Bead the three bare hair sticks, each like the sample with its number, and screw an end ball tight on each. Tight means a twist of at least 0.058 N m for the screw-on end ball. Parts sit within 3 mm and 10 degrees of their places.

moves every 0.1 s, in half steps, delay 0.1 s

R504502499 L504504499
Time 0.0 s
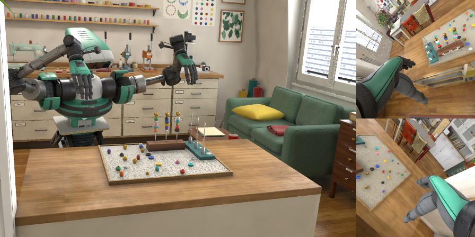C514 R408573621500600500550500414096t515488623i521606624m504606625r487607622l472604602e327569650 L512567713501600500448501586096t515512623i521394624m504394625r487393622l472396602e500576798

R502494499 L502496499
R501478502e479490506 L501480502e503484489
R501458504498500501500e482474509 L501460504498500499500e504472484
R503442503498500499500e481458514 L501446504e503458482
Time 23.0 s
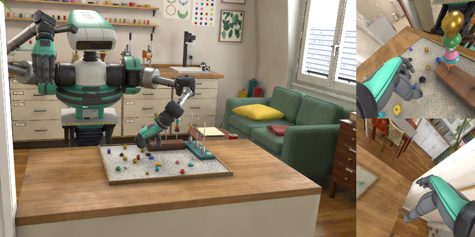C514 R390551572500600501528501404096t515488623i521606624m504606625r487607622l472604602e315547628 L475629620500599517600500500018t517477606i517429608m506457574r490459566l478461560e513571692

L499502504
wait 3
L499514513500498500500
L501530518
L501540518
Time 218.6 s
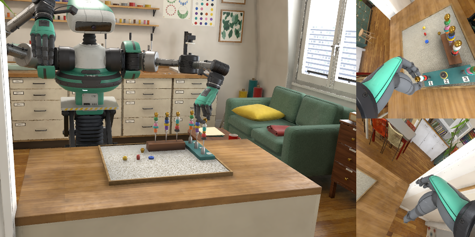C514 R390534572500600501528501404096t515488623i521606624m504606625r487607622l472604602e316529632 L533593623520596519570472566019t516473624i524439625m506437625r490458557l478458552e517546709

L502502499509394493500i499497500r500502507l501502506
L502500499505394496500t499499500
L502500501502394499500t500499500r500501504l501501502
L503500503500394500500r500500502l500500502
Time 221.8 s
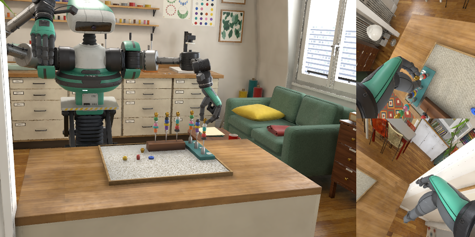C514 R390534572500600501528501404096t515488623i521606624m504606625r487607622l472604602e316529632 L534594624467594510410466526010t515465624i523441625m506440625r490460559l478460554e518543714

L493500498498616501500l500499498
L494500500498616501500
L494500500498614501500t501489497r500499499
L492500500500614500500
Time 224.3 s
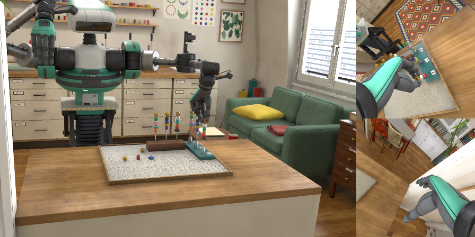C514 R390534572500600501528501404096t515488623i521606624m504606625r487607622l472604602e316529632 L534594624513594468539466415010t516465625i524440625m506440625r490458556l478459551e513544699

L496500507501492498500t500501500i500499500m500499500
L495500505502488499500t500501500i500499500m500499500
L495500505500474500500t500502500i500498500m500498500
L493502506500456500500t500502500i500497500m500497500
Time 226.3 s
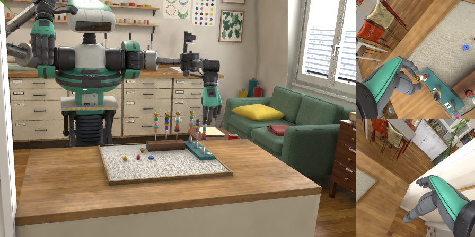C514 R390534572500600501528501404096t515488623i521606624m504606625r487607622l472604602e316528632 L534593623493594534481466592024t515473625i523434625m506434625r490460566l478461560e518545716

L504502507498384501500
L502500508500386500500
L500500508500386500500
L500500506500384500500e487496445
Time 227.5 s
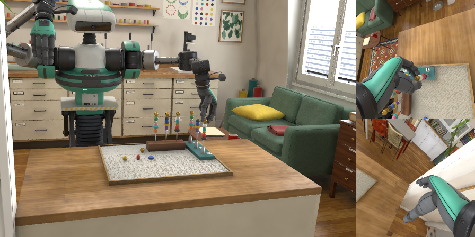C514 R390534572500600501528501404096t515488623i521606624m504606625r487607622l472604602e316529632 L534593624479594473440466428017t515469625i523437625m506437625r490460566l478461560e515542706

Lt500495500i500504500m500504500
L499502502500506500500t500500499m500499500
L499500504500506500500t500495498i500501499m500501499
L499502504500508500500t501491497i499503499m500503499r500499498l500500498
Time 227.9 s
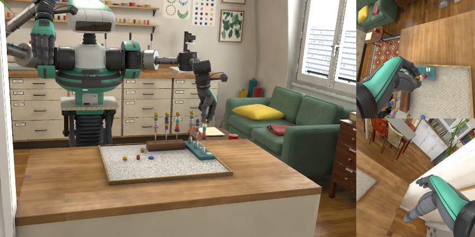C514 R390534572500600501528501404096t515488623i521606624m504606625r487607622l472604602e316529632 L534594624479594473442466426012t515466625i524440626m506439625r490460566l478461560e515542705

L499500502500522500500t501487496i499504498m500505498r500500497l501500497
L501500502500544500500
L501500502500574500500i499505498m500505498r500500497l501499497
L502500499500598500500t501490497r500500497
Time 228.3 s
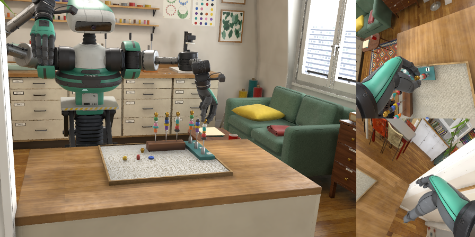C514 R389534572500600501528501404096t515488623i521606624m504606625r487607622l472604602e316529632 L534594624475594477431466436010t515465624i523440625m506439625r490460563l479461557e516542707

L501500498500612500500l501500498e502500506
L499500498498616501500r500500497l500500498
L499500496498616501500
L497500497498614501500r500499497l500500498
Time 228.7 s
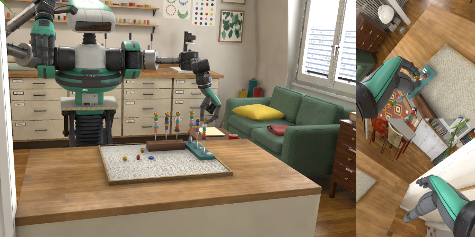C514 R390534572500600501528501404096t515488623i521606624m504606625r487607622l472604602e316529632 L534594624466594500406466498010t515465624i523440625m507439625r491460560l479460554e517543713

L495500497500614500500e498502492
L493500498498616501500l500499498
L493500498498616501500r499499499
L491500498498614501500
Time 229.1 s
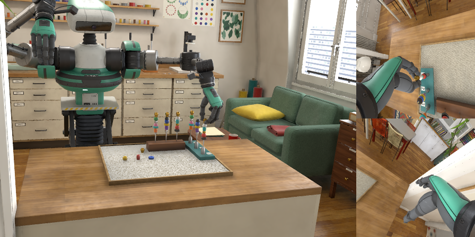C514 R390534572500600501528501404096t515488623i521606624m504606625r487607622l472604602e316528632 L534594624476594525434465566010t515465624i523440625m507440625r491459557l479460552e518543717

L492500500499614498500
L490500501500616500500t500489497i500504499r500499499l500499499e489502451
L490500503500616500500e487500445
L491500505499616502500e484502442
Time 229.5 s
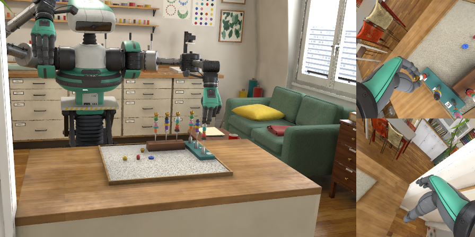C514 R390534572500600501528501404096t515488623i521606624m504606625r487607622l472604602e316528632 L534594624501594535501465594010t515465624i523440625m507440625r490458557l478459551e518545715

L489500505501616502500
L489500507501616502500
L490500509500616500500
L492500510500616500500
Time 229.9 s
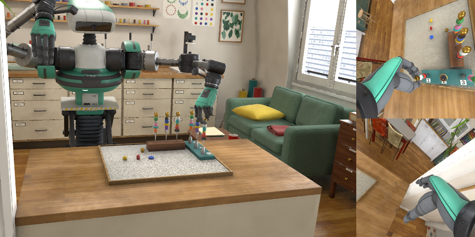C514 R390534572500600501528501404096t515488623i521606624m504606625r487607622l472604602e316529632 L534594624525594523568466564010t515466625i524441625m507440625r490458556l478458551e516545709

L492500510502616501500e469498426
L492500510502616501500e469494432
L495500512502616499500e472494435
L495500512502616499500e473498447
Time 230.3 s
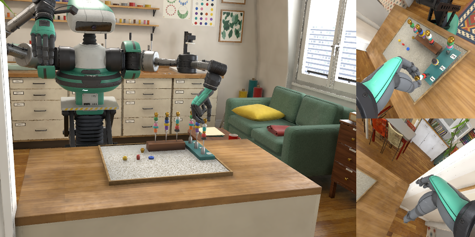C514 R390534572500600501528501404096t515488623i521606624m504606625r487607622l472604602e316529632 L534594624534594497594466496010t515465624i524440625m507440625r490458556l478458551e514545702

L497500511504614499500e474498451
L499500511504610499500e478498456
L499500511502592499500e484498463
L498500509502566499500e485498467
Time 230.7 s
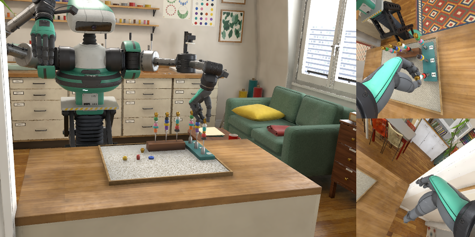C514 R390534572500600501528501404096t515488623i521606624m504606625r487607622l472604602e316529632 L534594624523594474563465431010t516465624i524440625m507440625r490458556l478458551e512544699

L498500509502536499500
L496500507
hold
hold
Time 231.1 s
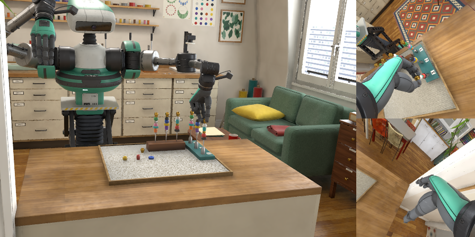C514 R390534572500600501528501404096t515488623i521606624m504606625r487607622l472604602e316529632 L534594624513594468539465415010t516465624i524440625m507440625r490458556l478458551e513543699

L496500507502496499500t500495498i499502499m500502499
L496500507502494499500t499500500i500501500m500501500
L496500507500492500500t500501500i500499500m500499500
L496500507500488500500t500501500i500498500m500498500
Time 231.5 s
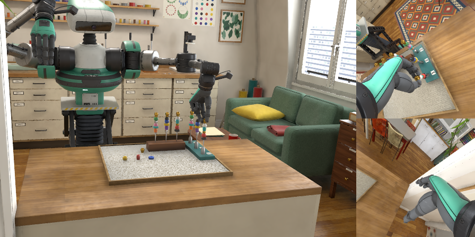C514 R390534572500600501528501404096t515488623i521606624m504606625r487607622l472604602e316529632 L534594624514594469540466415011t515466624i524440625m507440625r490458556l478458551e512543699

L495500505500474500500t500502500i500497500m500497500
L495500505500456500500t500502500i500497500m500497500
L493502504500426500500t500506499i500496500m500496500r500500503l500501503
L494502502499402498500t500504499r500501504
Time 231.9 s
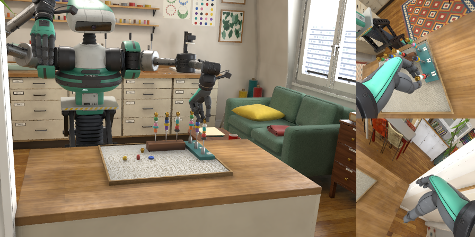C514 R390534572500600501528501404096t515488623i521606624m504606625r487607622l472604602e316529632 L533594624519594472555466423017t515469625i524437625m507437625r490458556l478458551e512544698

L494502500500388500500t500503500r500502507l501502506e488504478
L494500500500386500500l500501504
L496498499498386501500r500500504l500500503
L498502499498386499500r500500502l500500502
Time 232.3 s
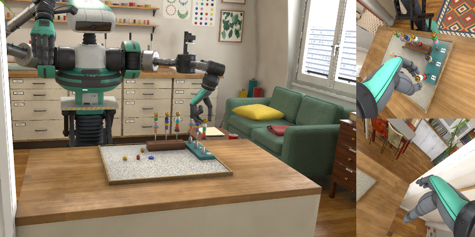C514 R390534572500600501528501404096t515488623i521606624m504606625r487607622l472604602e316528632 L533594624533594493592466479024t515473624i524434625m507434625r490459562l478460556e513545700

L499500498498384499500r500500502
L500502500500384500500e503498512
L500500500498386501500r500500502l501500501
L502500499498386499500
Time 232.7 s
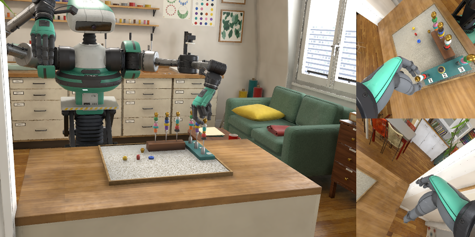C514 R390534572500600501528501404096t515488623i521606624m504606625r487607622l472604602e316528632 L533594624529594519579466551024t515473625i524434625m507434625r490459565l478460558e516546706

L502500501498386499500
L505500503500384500500l500501501
L505500503498384501500e500494500
L503500503498384501500
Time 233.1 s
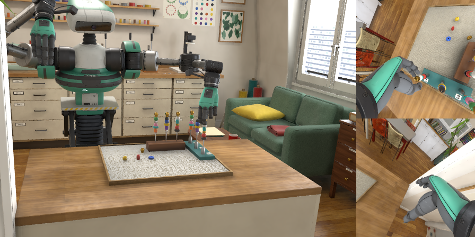C514 R390534572500600501528501404096t515488623i521606624m504606625r487607622l472604602e316529632 L533594624507594534518465592024t515473625i524434625m507434625r490459566l479461559e518545714

L503500503499386498500
L504502505500386500500
L502502506500386500500e493490467
L502502508500384500500
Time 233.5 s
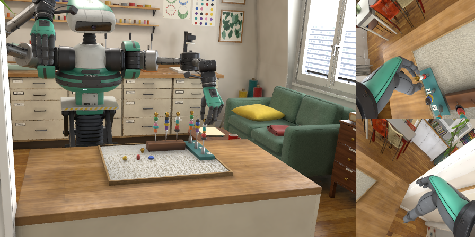C514 R390534572500600501528501404096t515488623i521606624m504606625r487607622l472604602e316529632 L534594623481594528446466577024t515473625i524434625m507434625r490459566l479461560e518544717

L502500508500384500500
L501500510500384500500
L498502509500386500500
L496502509500386500500e483496438
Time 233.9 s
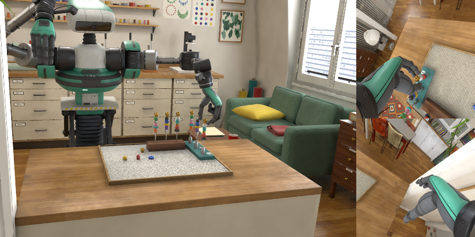C514 R390534572500600501528501404096t515488623i521606624m504606625r487607622l472604602e316529632 L534594624466594505407466515024t515473625i524434625m507434625r490459566l479461560e518543714

L496502509500384500500e481496437
L496500509502388499500t500496500i500502500m500502500e478498434
L496502507502410501500t500494500i500504500m500505500
L495502505501436502500
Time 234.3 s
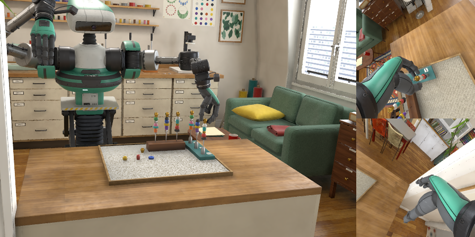C514 R390534572500600501528501404096t515488623i521606624m504606625r487607622l472604602e316529632 L534594624473594479424466444023t515472625i524434625m507434625r490459566l479461560e516542708

L497502505500468500500t500495500i500504500m500505500
Lt500495500i500504500m500505500
L497500505500502500500t500495500i500504500m499500500
L497500505500506500500t500500499i500504500
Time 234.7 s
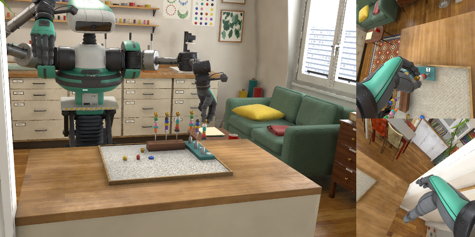C514 R390534572500600501528501404096t515488623i521606624m504606625r487607622l472604602e316529632 L534594624480594473443466425013t515467625i524439625m507439626r490459566l479461560e515543705

L499502504500506500500t500496499i499501500m499503499
L499502504500508500500t500492498i499503499m500505499r500500499l500499499
L499500502500524500500t500491498m500505499r500500497l501500497
L499500502500544500500t500490497
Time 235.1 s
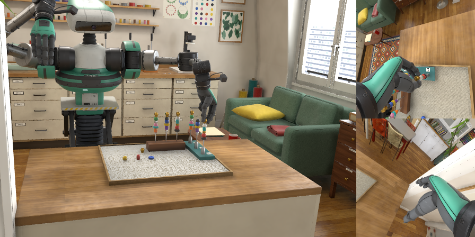C514 R390534572500600501528501404096t515488623i521606624m504606625r487607622l472604602e316529632 L534594624479594474441466427011t515466625i524440626m506440626r490459566l479461559e515543705

L500500500500574500500t500490497i499504499m500505498r500500497l501499497
L502500499500598500500r500500497l501500497e501498504
L501500498500612500500i499505498
L499500498498614501500t500490497r500500497l500500498
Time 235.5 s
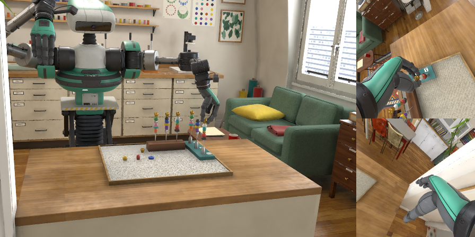C514 R390534572500600501528501404096t515488623i521606624m504606625r487607622l472604602e316529632 L534594624469594486414466462010t515465625i524440626m506440626r490459562l479460556e517543709

L497500497498616501500t501488496i499505498m500506497r500500497l500500498
L497500497500616500500m500507497e499502498
L495500497500616500500r500499497l500499498
L495500497500614500500
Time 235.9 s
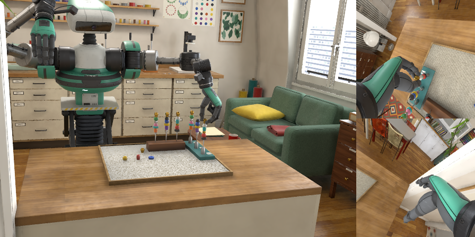C514 R390534572500600501528501404096t515488623i521606624m504606625r487607622l472604602e316529632 L534594624468594513413466535009t515465625i524441625m506440625r491460559l479461553e518543715

L493500498498614501500
L492500500498614501500r499499499l500499499
L492500500498616501500e492502463
L490500503500616500500e489500453
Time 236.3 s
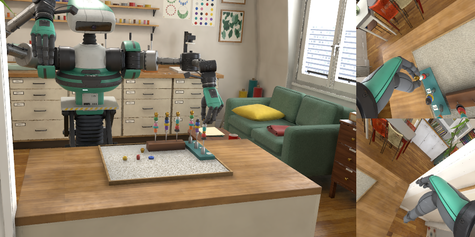C514 R390534572500600501528501404096t515488623i521606624m504606625r487607622l472604602e316529632 L534594624487594532464466587009t515465625i524441625m506440625r490459557l479459552e518545717

L490498503500616500500r500499499l500499500e486502448
L491500505500616500500e484506440
L491500505500616500500e480506435
L489498507500614500500e478504429
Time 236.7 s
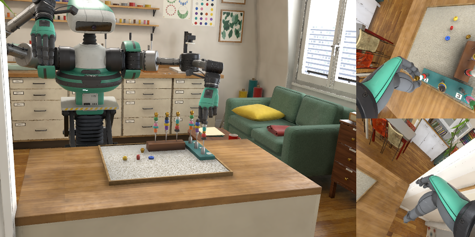C514 R390534572500600501528501404096t515488623i521606624m504606625r487607622l472604602e316529632 L534594624514594531538465586009t516465625i524441625m506441625r490458556l478458551e518545712

L492500508501614502500e474504428
L492500510501616502500e473504431
L492500510500616500500e473502431
L495500512502616499500e470500436
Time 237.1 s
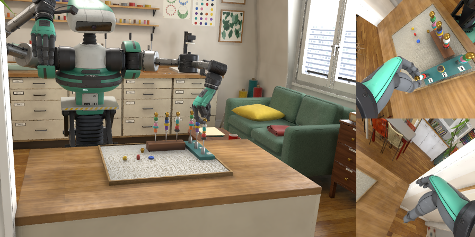C514 R390534572500600501528501404096t515488623i521606624m504606625r487607622l472604602e316529632 L534594624532594511588466533009t516465625i524441625m506441625r490457556l478458551e515545705

L495500512502616499500e471498433
L497500511502616499500t499487496e473498445
L499500511502616499500e475498455
L499500511502612499500e480498456
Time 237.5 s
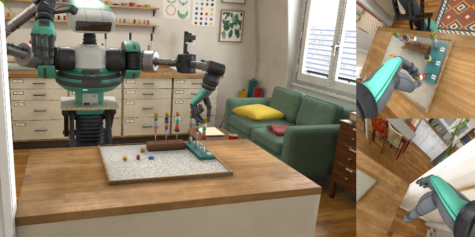C514 R390534572500600501528501404096t515488623i521606624m504606625r487607622l472604602e316528632 L534594624530594484585466460009t516465625i524441625m506441625r490457556l478458551e513544700

L498500509504590499500
L498500509504564499500
L498500507502534499500
L496500507502514499500t498488496
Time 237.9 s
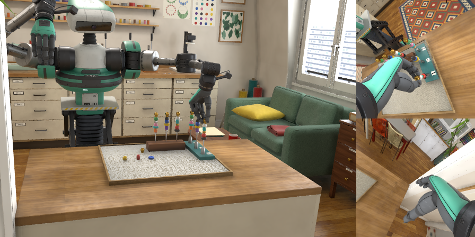C514 R390534572500600501528501404096t515488623i521606624m504606625r487607622l472604602e316528632 L534594624515594469544466417009t516465625i524440625m506441625r490457556l478458551e512544699

hold
L496500507
hold
L496500507499498498500t499494498i500502499m500503498
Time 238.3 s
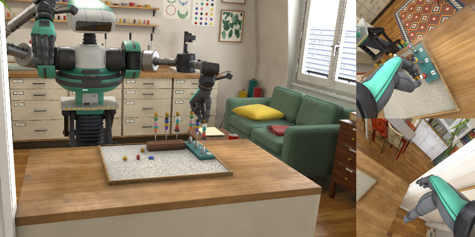C514 R390534572500600501528501404096t515488623i521606624m504606625r487607622l472604602e316529632 L534594624513594469539466414009t516465625i524440625m506441625r490457556l478458551e512544699

L496500507499494498500t501500500i500501500m500501500
L496500507502492499500t500501500i500499500m500499500
L496500507502492499500t500501500i500498500m500498500
L495500505500482500500t500502500i500497500m500498500
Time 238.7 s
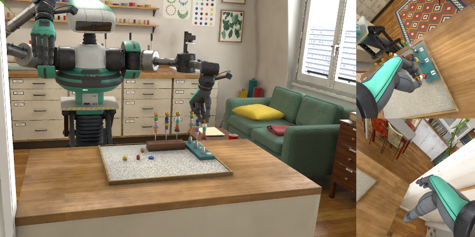C514 R390534572500600501528501404096t515488623i521606624m504606625r487607622l472604602e316529632 L533594624514594469541466415012t517467625i524440625m506440626r490457556l478458551e512544699

L495500505499466498500t500502500i500497500m500497500
L495500505500440500500t499506499i500495500m500495500r500500503l501502502
L495502504500412500500i500497500r500501504l500501503
L494502502500394500500t499503500r500502507l501502506e487504477
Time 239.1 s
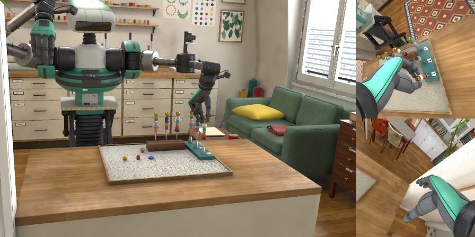C514 R389534572500600501528501404096t515488623i521606624m504606625r487607622l472604602e316529632 L533594624521594473559466427018t516470625i524436625m506437626r490457557l478458551e512544698

L494502502500386500500l500501504
L496498499499386498500r500500503
L498500499498386499500r500500502l500500502
L498502499498386501500r500500502e501502504
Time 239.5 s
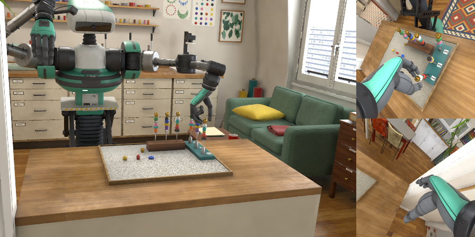C514 R390534572500600501528501404096t515488623i521606624m504606625r487607622l472604602e316529632 L533594624534594496593466488024t515473625i524434625m507434625r490459563l478460557e513545701

L500500500498384501500
L502498499498384499500r500500502l500500501
L502502499499384498500
L502502499498386501500
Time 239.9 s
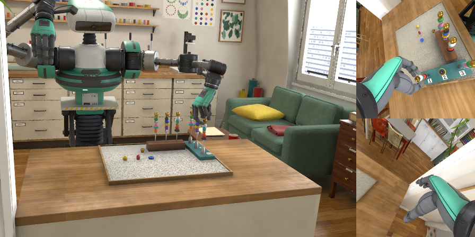C514 R390534572500600501528501404096t515488623i521606624m504606625r487607622l472604602e316528632 L533594624527594522573466559024t515473625i524434625m507434625r490459565l478460558e516545708

L502500501498386501500l501501501e503494510
L505500503498386499500
L505500503499384498500
L503500503500384500500
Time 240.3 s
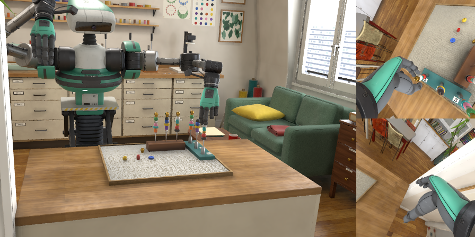C514 R390534572500600501528501404096t515488623i521606624m504606625r487607622l472604602e316529632 L533594623504594534509466594024t515473625i524434625m507434625r490459566l479461560e518544715

L504500505500384500500
L504500507500386500500e494494477
L502502508498386501500e493490467
L502502508500386500500e489490461
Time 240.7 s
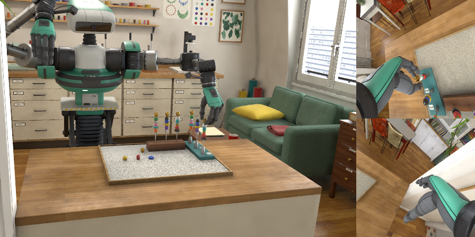C514 R390534572500600501528501404096t515488623i521606624m504606625r487607622l472604602e316529632 L534594624478594526439466571024t515473625i524434625m507434625r490459566l479461560e519544717

L500502508500384500500e488492449
L500502508500384500500
L498502509500384500500
L498500509502384499500
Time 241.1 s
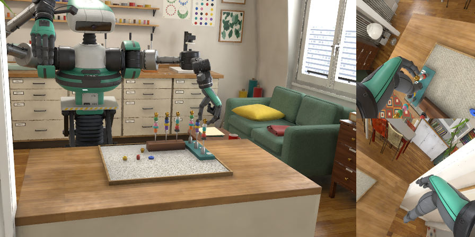C514 R390534572500600501528501404096t515488623i521606624m504606625r487607622l472604602e316529632 L534594624466594501406466506024t515473625i524434625m507434625r490459566l479461560e518542714

L496500509502386499500
L494502508500398500500t500493500i500505500m500505500e479502439
L494502508500422500500e481498445
L495500505501452502500i500505500m500506500
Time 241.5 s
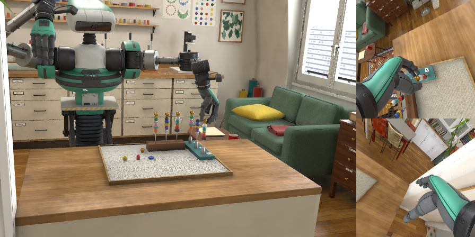C514 R390534572500600501528501404096t515488623i521606624m504606625r487607622l472604602e316529632 L534594624475594477429466439022t515472625i524435625m507435626r490459566l479461560e516543707

L497500505t500494500i500505500m500506500
L499502504500498500500t500494499i500501500m500501499
L499502504500506500500t500496499i499501500m500502499
L499502502500506500500t501492497i499502499m499503498r500500498l500499499
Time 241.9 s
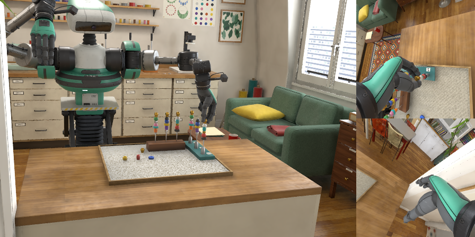C514 R390534572500600501528501404096t515488623i521606624m504606625r487607622l472604602e316529632 L534594624479594473443466425011t515466625i524440626m507440626r490459566l479461560e515542705

L499502504500506500500t501489496i499505498m499506497r500500497l500500497
L499500504500514500500t501488496i499506498m499506497l501500497
L501500504500532500500i499506498m500507497r500500497l501500497
L501500502500558500500t500490497i499505499m500505499r500500497l501499497
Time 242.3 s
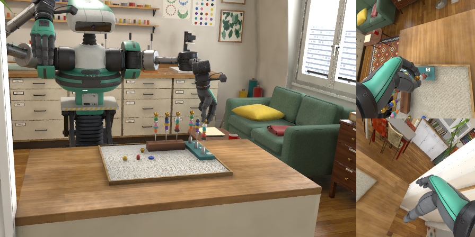C514 R390534572500600501528501404096t515488623i521606624m504606625r487607622l472604602e316529632 L534594624478594474439466429010t516465624i524440625m506440625r490459564l479461557e515542706

L500500500500588500500t500492498i499504499
L502500499500608500500r500500497l500500498
L499500498500614500500t500491497m500505498r500500497l500500498e502496506
L499500498500614500500t500489496i499505498l500500498
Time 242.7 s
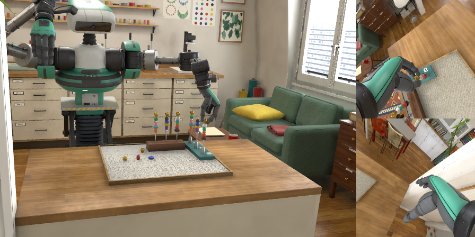C514 R390534572500600501528501404096t515488623i521606624m504606625r487607622l472604602e316529632 L534594624467594490411466471010t516465625i524440625m506440626r490459561l479460554e517543710

L497500497498614501500t500488496m500505497r500499497l500499498
L495500497498616501500
L495500497498616501500l500499499
L493500498500616500500m500506498r499499499l500499499
